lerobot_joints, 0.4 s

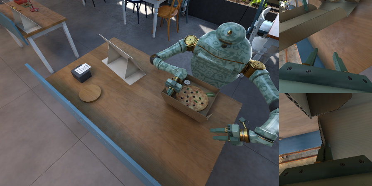R joints 82 39 -70 126 35 -101 105, 640 -131 119, 96 4 -28, -5 100 0, 2. L joints 110 43 -79 61 152 -81 45, 718 220 164, 28 -76 -59, -2 61 -79, 50. Torso joints 149. Base. Camera 1199 83 924, -46 -37 -80, -63 78 0
{"right_j1.pos": 82.0, "right_j2.pos": 38.6, "right_j3.pos": -69.7, "right_j4.pos": 126.0, "right_j5.pos": 34.7, "right_j6.pos": -101.3, "right_j7.pos": 104.6, "right_grip.pos": 2, "left_j1.pos": 109.8, "left_j2.pos": 43.2, "left_j3.pos": -78.6, "left_j4.pos": 60.9, "left_j5.pos": 151.7, "left_j6.pos": -80.9, "left_j7.pos": 44.8, "left_grip.pos": 46, "t1.pos": 148.7, "forward.pos": 0.0, "left.pos": 0.0, "turn_left.pos": 0.0}

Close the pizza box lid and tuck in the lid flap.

{"right_j1.pos": 82.0, "right_j2.pos": 38.6, "right_j3.pos": -70.0, "right_j4.pos": 126.2, "right_j5.pos": 34.2, "right_j6.pos": -101.3, "right_j7.pos": 104.4, "right_grip.pos": 0, "left_j1.pos": 107.8, "left_j2.pos": 38.4, "left_j3.pos": -76.2, "left_j4.pos": 64.7, "left_j5.pos": 144.3, "left_j6.pos": -76.0, "left_j7.pos": 49.6, "left_grip.pos": 46, "t1.pos": 148.7, "forward.pos": 0.1, "left.pos": 0.1, "turn_left.pos": 0.0}
